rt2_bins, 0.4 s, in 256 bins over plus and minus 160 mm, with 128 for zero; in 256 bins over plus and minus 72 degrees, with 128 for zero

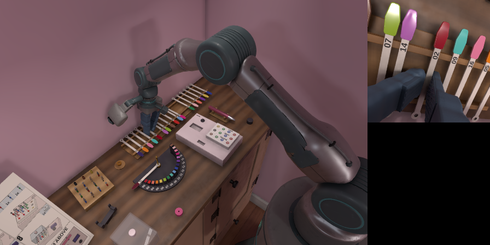R 701 46 18, 0 22 -97, -4 97 22, 7. Camera 112 413 768, 49 -48 -73, -74 -67 -6

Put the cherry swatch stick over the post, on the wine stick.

0 128 128 133 128 128 128 242
